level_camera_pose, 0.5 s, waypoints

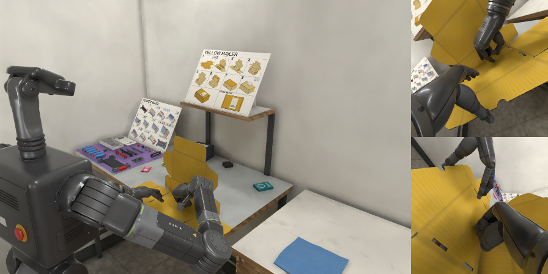R -97 704 1084, 5 92 39, -79 -20 57, 0, tips 21 44 80, 17 48 124, 6 44 75, -10 40 66, -22 38 60. L -226 699 1054, 25 93 25, -66 36 -66, 96, tips 15 18 121, 21 -105 125, 4 -106 125, -13 -105 122, -28 -102 103. Base. Camera 720, 0 34 94, 100 0 0
R476676521505592539421480557000t500500500i500500500m500500500r500500500l500500500 L443675513525593525434536434096t500500500i500500500m500500500r500500500l500500500 B500500500

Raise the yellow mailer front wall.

R476681520505593536420482558000t500501500i500503501l501500501 L446668516523595522433532433088t500486504i500504501m500502500r500505500l500503502 B499500500
